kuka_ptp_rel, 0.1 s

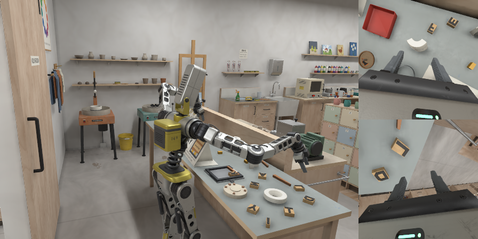R joints 56 64 -39 70 -122 76 -113, 546 -565 156, 43 -23 -87, 86 38 33, 61. L joints -28 133 15 96 -78 47 23, 532 415 255, 48 19 -86, -5 -97 -25, 70. Torso joints 473. Base. Camera -835 -1272 745, 54 81 -23, 83 -55 2

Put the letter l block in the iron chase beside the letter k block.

R: PTP_REL {A1 -0.73, A2 -0.13, A3 -1.03, A4 0.29, A5 -0.21, A6 -0.68, A7 -2.93}
